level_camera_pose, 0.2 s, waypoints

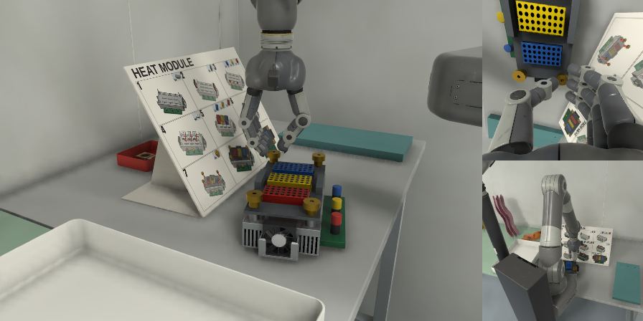R 64 246 764, 0 100 0, -98 0 17, 13, tips 0 -19 176, 30 17 178, 0 17 178, -30 17 178. Base. Camera 361, 0 35 94, 100 0 0
R516561441500600500402500517013t500500500i500500500m500500500r500500500 B500500500

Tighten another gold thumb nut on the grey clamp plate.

R516562441500600500404500471014
